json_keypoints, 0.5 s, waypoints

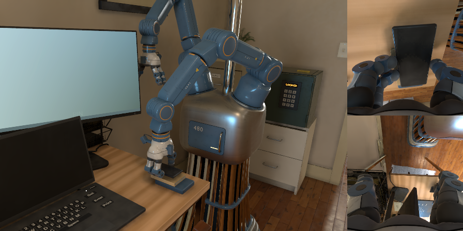R 267 -262 300, 0 0 -100, 0 100 0, 115, tips 0 -72 116, 15 70 117, -15 70 117. L 537 17 53, -9 0 -100, -100 0 9, 57, tips 0 57 116, 15 -22 109, -15 -22 110. Camera 1251 526 519, -80 -52 -30, -56 83 4
{"right": {"points": [267.5, -262.6, 419.8, 267.4, -329.8, 299.7, 267.5, -195.2, 299.9], "thumb": [0.0, -71.6, 115.8], "index": [15.3, 70.4, 117.4], "middle": [-15.3, 70.4, 117.4]}, "left": {"points": [547.1, 17.0, 172.2, 498.6, 17.1, 55.9, 574.9, 16.9, 49.3], "thumb": [0.0, 57.2, 116.1], "index": [15.3, -22.3, 109.3], "middle": [-15.2, -21.9, 109.8]}}

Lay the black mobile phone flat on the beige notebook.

{"right": {"points": [267.3, -262.7, 419.8, 267.3, -329.8, 299.7, 267.4, -195.2, 299.9]}, "left": {"points": [547.2, 19.1, 166.3, 506.0, 19.3, 49.4, 567.7, 19.0, 44.0], "thumb": [0.0, 52.2, 117.1], "index": [15.3, -19.2, 108.3], "middle": [-15.2, -18.9, 108.8]}}
